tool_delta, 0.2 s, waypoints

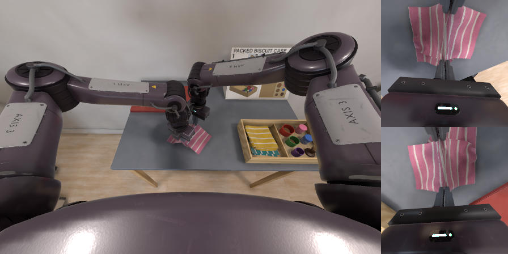R 27 546 392, -4 100 -6, -84 0 55, 3. L -35 547 296, 5 100 6, 84 0 -55, 3. Base. Head 0 56. Camera 622, 0 83 55, 100 0 0

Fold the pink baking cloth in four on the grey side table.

R502499473500500501501 L502500474500500501501 B500500500
